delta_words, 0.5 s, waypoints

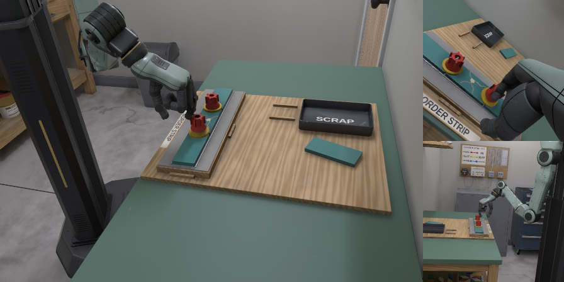R -121 458 785, 0 100 0, 98 0 -18, 24, tips 19 26 148, 20 86 149, 8 53 89, -13 48 80. Camera 555, -4 57 82, 100 7 0

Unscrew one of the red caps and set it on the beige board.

R right 23 up 1 near 32 ccw 3 close 1t501500500i499499500m500500500r500500499
